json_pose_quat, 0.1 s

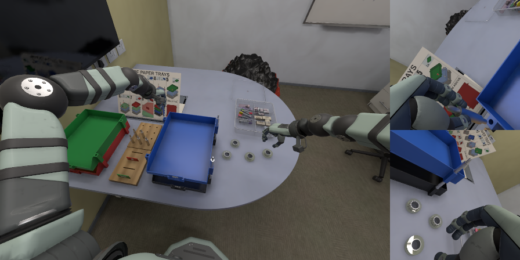R 563 -223 202, -1 0 -100, 67 74 -1, 29, tips 13 18 104, 20 60 106, 6 60 105, -9 34 55. L 659 278 241, 1 -1 -100, -99 10 -1, 7, tips 13 -30 104, 20 -49 105, 5 -49 104, -9 -35 47. Base. Camera 132 15 707, 65 12 -75, 19 -98 0
{"right": {"position": [0.563, -0.223, 0.202], "rotation": [0.002, -0.357, -0.934, 0.002], "gripper": 0.029, "thumb": [0.013, 0.018, 0.104], "index": [0.020, 0.060, 0.106], "middle": [0.006, 0.060, 0.105], "ring": [-0.009, 0.034, 0.055]}, "left": {"position": [0.659, 0.278, 0.241], "rotation": [0.003, -0.669, 0.743, -0.007], "gripper": 0.007, "thumb": [0.013, -0.030, 0.104], "index": [0.020, -0.049, 0.105], "middle": [0.005, -0.049, 0.104], "ring": [-0.009, -0.035, 0.047]}, "base": [0.000, 0.000, 0.000]}

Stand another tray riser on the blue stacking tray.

{"right": {"gripper": 0.030, "thumb": [0.013, 0.019, 0.105], "index": [0.020, 0.061, 0.106]}, "left": {"position": [0.659, 0.277, 0.237], "rotation": [0.006, -0.669, 0.743, -0.017], "gripper": 0.000, "thumb": [0.014, -0.037, 0.102], "index": [0.019, -0.045, 0.103], "middle": [0.005, -0.046, 0.103]}}
